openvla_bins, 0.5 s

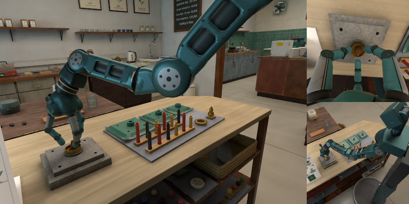R -257 118 572, 4 95 30, 97 -11 22, 40, tips 0 -27 153, 25 14 153, -25 14 152. Base. Camera 360, -4 -95 -30

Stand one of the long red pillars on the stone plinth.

182 90 141 127 119 124 63 128 129 128 128 128 128 131 126 128 128 128 128
